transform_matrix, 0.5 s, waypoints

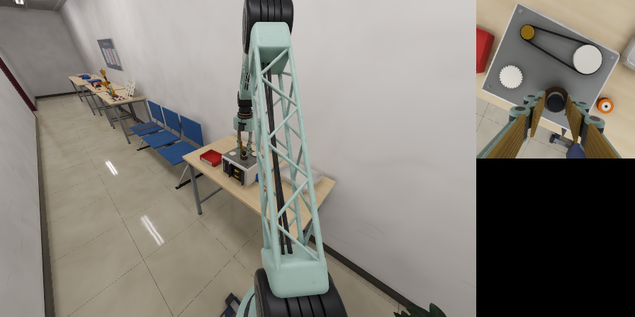R 658 -557 230, 0 0 -100, -95 -31 0, 40. Camera 41 146 806, 57 -60 -56, -72 -69 0
matrix: 0.309 -0.951 0.001 0.658 -0.951 -0.309 0.001 -0.557 0.000 -0.001 -1.000 0.230; gripper: 0.040

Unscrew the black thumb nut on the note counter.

matrix: -0.461 -0.887 0.002 0.658 -0.887 0.461 0.000 -0.557 -0.001 -0.002 -1.000 0.230
